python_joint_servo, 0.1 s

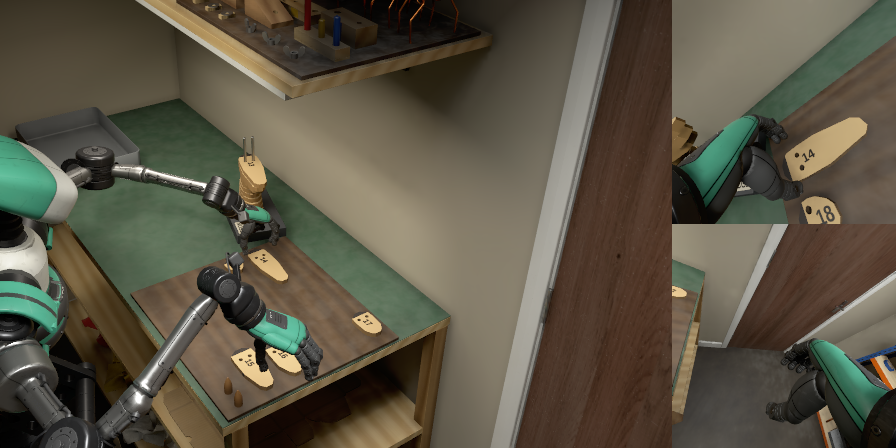R joints 81 69 -40 106 -114 96 -142, 524 -362 278, 1 0 -100, 98 -21 1, 61, tips 15 9 124, 21 85 126, 4 85 125, -12 86 122, -28 88 109. L joints 77 61 -73 99 46 -70 63, 598 316 53, 2 1 -100, -94 -34 -2, 68, tips 15 -5 124, 23 -88 125, 6 -89 126, -10 -40 66, -22 -39 59. Torso joints 226. Base. Camera 316 -1337 1248, 24 80 -56, 96 -26 3
right.servo_j([1.412, 1.199, -0.699, 1.843, -1.985, 1.668, -2.479])
right.gripper.move(0.061)
right.move_thumb(0.015, 0.009, 0.124)
right.move_index(0.021, 0.085, 0.126)
right.move_middle(0.004, 0.085, 0.125)
right.move_ring(-0.012, 0.086, 0.122)
right.move_little(-0.028, 0.088, 0.109)
left.servo_j([1.352, 1.070, -1.279, 1.729, 0.811, -1.217, 1.094])
left.gripper.move(0.068)
left.move_thumb(0.015, -0.005, 0.124)
left.move_index(0.023, -0.088, 0.125)
left.move_middle(0.006, -0.089, 0.126)
left.move_ring(-0.010, -0.040, 0.066)
left.move_little(-0.022, -0.039, 0.059)
torso.move(0.226)
base.move(0.000, 0.000, 0.000)

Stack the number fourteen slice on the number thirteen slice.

right.gripper.move(0.062)
right.move_thumb(0.015, 0.008, 0.124)
left.servo_j([1.325, 1.071, -1.287, 1.731, 0.786, -1.194, 1.114])
left.gripper.move(0.060)
left.move_thumb(0.015, -0.010, 0.124)
left.move_index(0.024, -0.083, 0.125)
left.move_middle(0.006, -0.084, 0.126)
left.move_little(-0.021, -0.039, 0.059)
